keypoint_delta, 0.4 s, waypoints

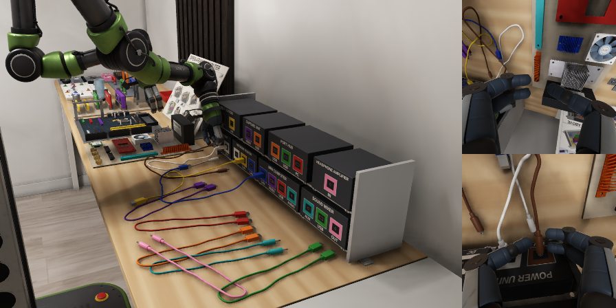R -57 476 1320, 5 99 9, -42 -6 91, 20, tips 0 -19 129, 12 17 131, -12 18 130. L -256 381 1394, 26 95 -15, -37 24 90, 23, tips 0 21 129, 12 -19 130, -12 -19 131. Base. Camera 1305, 0 36 93, 100 0 0

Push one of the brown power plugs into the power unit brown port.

R499500500496500507503501492t500504500i500495500m500495500 L500500500499501504502499496t500500500i500499500m500500500 B500500500
